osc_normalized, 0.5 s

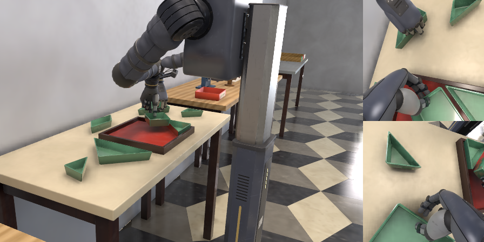R 532 -395 40, 41 -25 -88, -74 46 -48, 19, tips 15 30 125, 24 64 125, 6 64 125, -10 40 66, -22 39 60. L 413 -170 67, -31 27 -91, -68 60 42, 0, tips 15 -39 124, 23 -54 125, 6 -54 125, -10 -43 56, -22 -42 51. Base. Camera -399 1044 491, 46 -84 -29, -87 -49 4

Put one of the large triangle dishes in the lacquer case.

[-0.002, -0.002, -0.100, 0.000, 0.000, 0.000, 0.59, 0.000, 0.000, 0.000, 0.000, 0.000, 0.000, 0.000, 0.000, 0.000, 0.000, 0.000, 0.000, 0.000, 0.000, 0.000, 0.001, 0.002, -0.171, 0.000, 0.000, 0.000, 1.00, 0.000, 0.000, 0.000, 0.000, 0.000, 0.000, 0.000, 0.000, 0.000, 0.000, 0.000, 0.000, 0.000, 0.000, 0.000, 0.000, 0.000, 0.000]
